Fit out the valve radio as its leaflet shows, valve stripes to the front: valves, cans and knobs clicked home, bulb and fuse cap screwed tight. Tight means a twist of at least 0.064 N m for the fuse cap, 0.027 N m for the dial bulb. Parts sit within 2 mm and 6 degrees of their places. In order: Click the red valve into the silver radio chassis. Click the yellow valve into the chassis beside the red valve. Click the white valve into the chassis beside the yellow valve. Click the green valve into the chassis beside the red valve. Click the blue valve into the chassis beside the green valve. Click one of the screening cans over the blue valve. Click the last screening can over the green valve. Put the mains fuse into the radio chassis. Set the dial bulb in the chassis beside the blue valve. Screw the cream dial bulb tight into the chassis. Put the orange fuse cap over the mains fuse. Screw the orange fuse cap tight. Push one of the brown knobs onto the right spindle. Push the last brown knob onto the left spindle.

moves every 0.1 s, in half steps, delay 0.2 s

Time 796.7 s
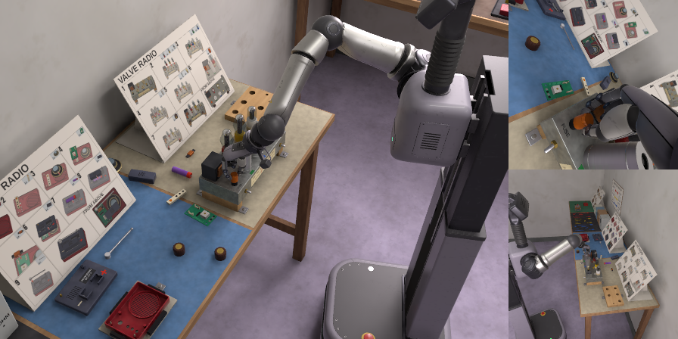C545 R490794535500600500401500514003t504527605i521549606m506537558r492535553e551712586

Rt510512496
Ri497488496
hold
Rt502499499i498502500
Rt501496500i499504500
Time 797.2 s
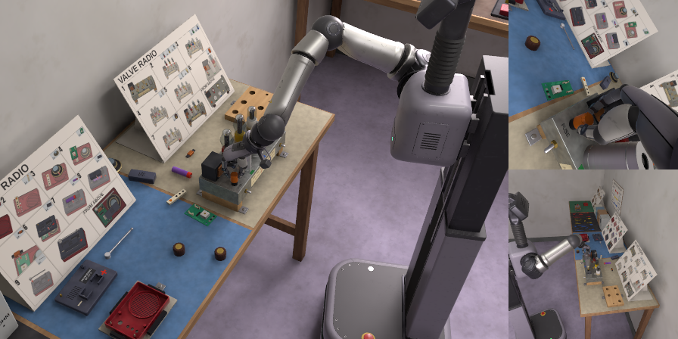C545 R490794535500600500401500514008t512524605i513552606m506537558r492535553e551712586

Ri499505500
Rt497497500i503503500
Rt491500500i509500500
Rt486504500i512496500
Rt488507499i511494499
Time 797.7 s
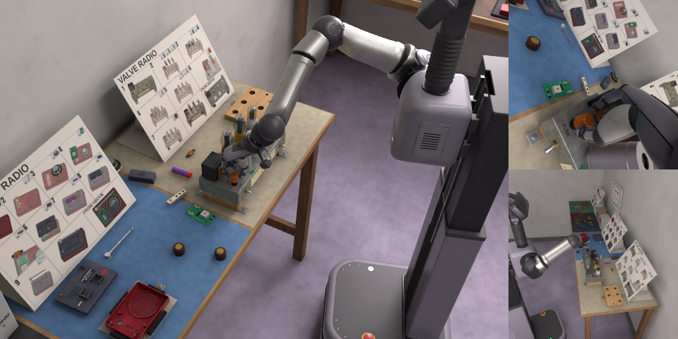C545 R490794534500600500401500514014t510520605i516557606m506537558r492535553e551712586

Rt495508499i504492499
Rt504511499i497490498
Rt509512499i493487497
Rt511508499i494491497
Rt511507499
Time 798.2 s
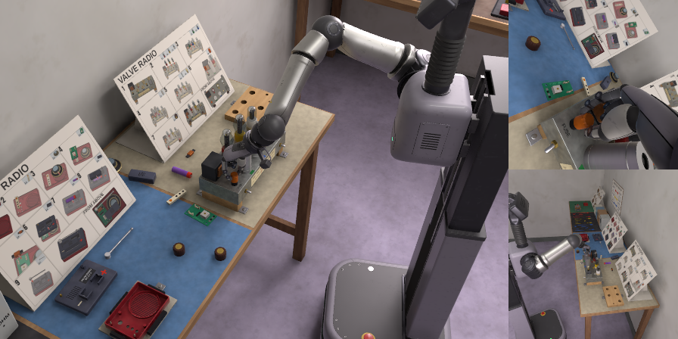C545 R490794535500600500401500514000t501530604i523547605m506537558r492535553e551712586

Rt511507499
Rt510508498i496491496
Rt510510497i495491496
Rt510510497
Rt510512496i496489496
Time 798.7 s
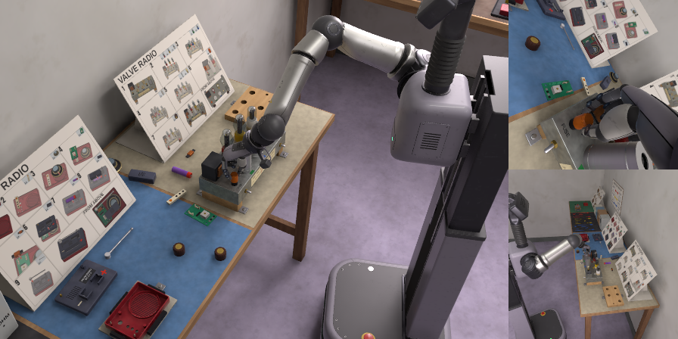C545 R490793535500600500401500514005t506526605i519550606m506537558r492535553e551712586

Ri497488496
Rt508513496
Rt503500500i498501500
Rt501497500i499503500
Rt501496499i500505499
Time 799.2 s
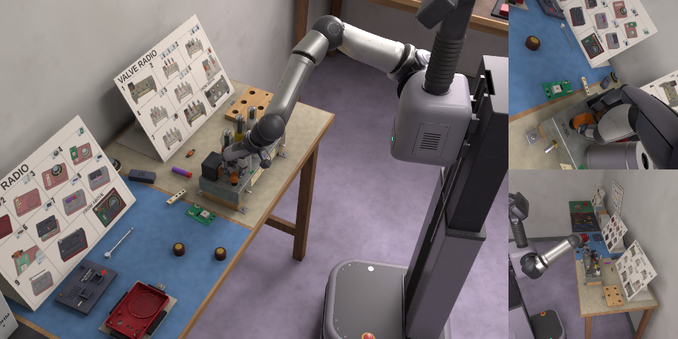C545 R490794535500600500401500514008t513524605i513553606m506537558r492535553e551712586

R500500498t498497499i501503499
Rt493499500i506501500
Rt488503500i511497500
Rt487506500i512494500
Rt492507500i507493500
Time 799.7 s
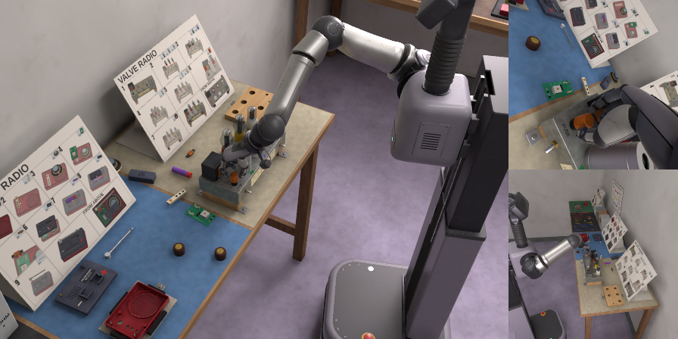C545 R490794534500600500401500514013t506521605i519556606m506537558r492535553e551713586

Rt501509500i500491499
Rt508512499i494488497
Rt510512498i493488496
Rt511507499i495492497
Rt511507499
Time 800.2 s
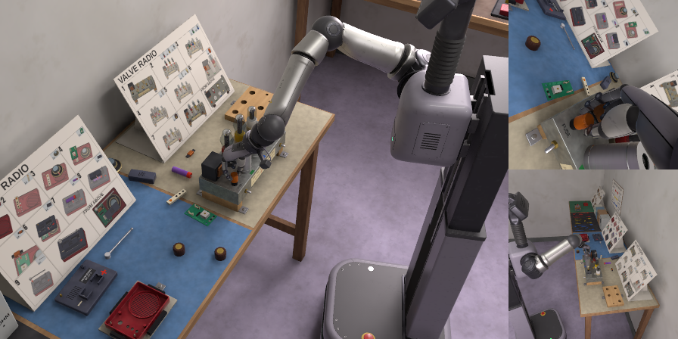C545 R490794535500600500401500514000t501530605i523547605m506537558r492535553e551713586

Rt511508498i496492496
Rt510509497i495491496
Rt510510497
Rt510511496i496490496
Rt510513496i497489496
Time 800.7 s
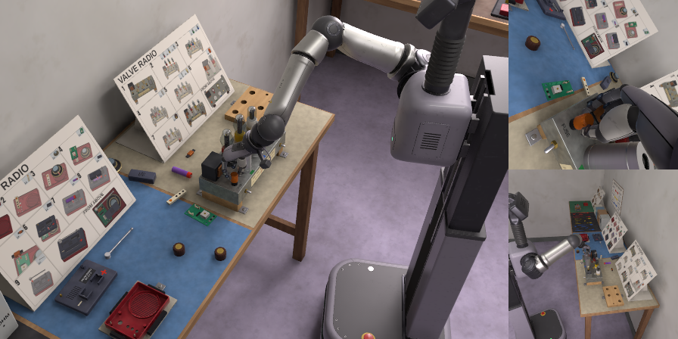C545 R490794535500600500401500514006t506525605i518550606m506537558r492535553e551713586

hold
hold
Rt503499499i498502500
Rt502496499i498505500
Rt501496500i499505500
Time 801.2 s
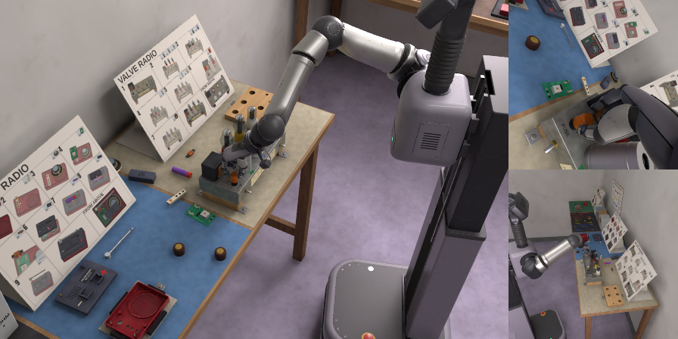C545 R490794535500600500401500514008t512524605i514552606m506537558r492535553e551713586

Rt496498500i504503500
Rt489501500i509499500
Rt486505500i512495500
Rt489507500i509493500
Rt497509500i503492499
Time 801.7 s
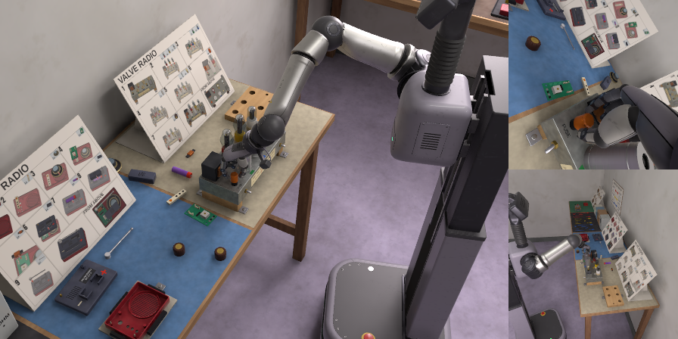C545 R490794534500600500401500514012t503522605i521555606m506537558r492535553e551713586

Rt506511499i497490497
Rt510513498i493488496
Rt512508499i495491497
Ri495492497
Rt511507499
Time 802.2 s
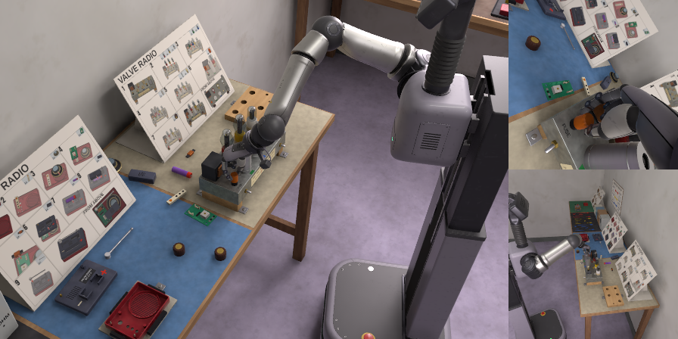C545 R490794534500600500401500514000t501529604i523548605m506537558r492535553e551713586

Rt510509497i495491496
Rt510510497i495491496
Rt510511496i495490496
Rt510512496i496490496
Rt509513496i497489496
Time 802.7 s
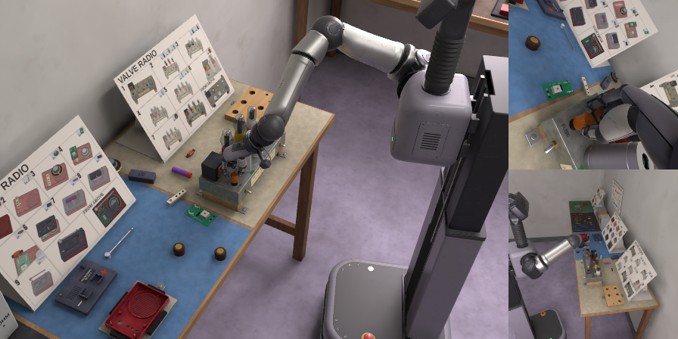C545 R490794535500600500401500514006t507525605i518551606m506537558r492535553e551713586

Rt508514496
Rt503500499i498501500
Rt502497499i500504500
Rt501496499i499505500
Rt498497500i502504500
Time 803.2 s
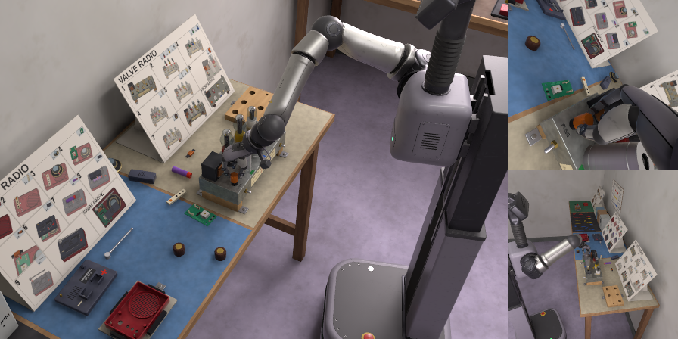C545 R490794535500600500401500514009t512523605i513553606m506537558r492535553e551713586

Rt492500500i507501500
R502500500t487504500i512496500
Rt487507500i511494500
Rt494508500i506493499
Rt502510499i498491498
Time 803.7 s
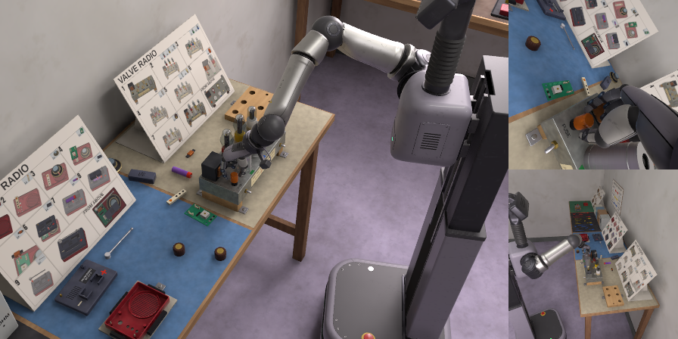C545 R490794534500600500401500514011t503522604i522555606m506537558r492535553e551713586

Rt509512499i494488497
Rt510511498i494488496
Rt511507499i496491497
Ri496492497
Rt511507498i495491496
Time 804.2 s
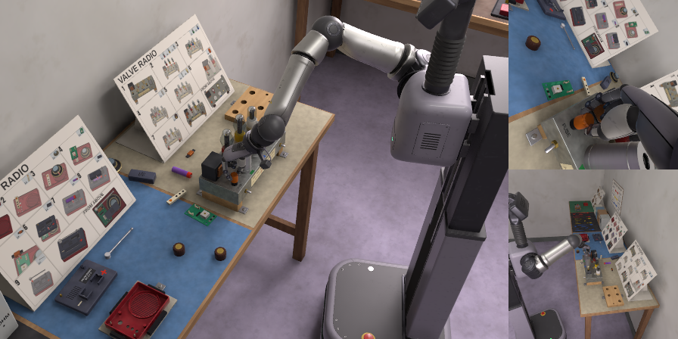C545 R490794535500600500401500514000t501530604i523547605m506537558r492535553e551713586

Rt511508498i494491496
Rt511510497i494491496
Ri495490496
Rt509512496i496489496
Rt508513496
